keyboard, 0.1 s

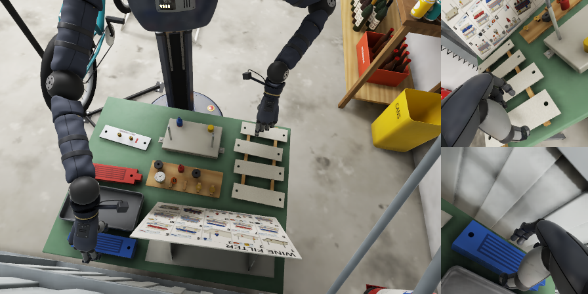R -302 894 97, 1 100 1, -17 1 -99, 62, tips 15 8 124, 24 85 125, 6 85 125, -10 40 66, -21 39 60. L 215 893 531, 0 100 0, 19 0 98, 41, tips 15 -8 124, 15 -86 126, 6 -43 74, -10 -40 66, -21 -39 60. Camera 1751, 7 90 44, 100 -8 0

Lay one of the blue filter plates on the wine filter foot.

L> d10 f4 s1 x1
